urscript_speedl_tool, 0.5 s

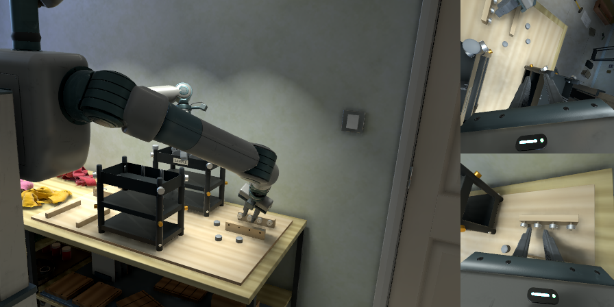R 113 672 1524, -9 80 59, 83 39 -40, 31. L -160 422 1496, 9 89 -45, 4 -45 -89, 36. Base. Camera 1511, 1 26 97, 100 -5 0

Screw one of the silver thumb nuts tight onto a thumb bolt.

speedl(in_tool([0.000, 0.000, -0.001, 0.00, 0.00, 0.00]), a=5) # right
rq_move(194) # right
speedl(in_tool([0.021, 0.030, 0.083, -0.09, 0.00, -0.41]), a=5) # left
rq_move(183) # left
set_base([0.000, 0.000, 0.000])
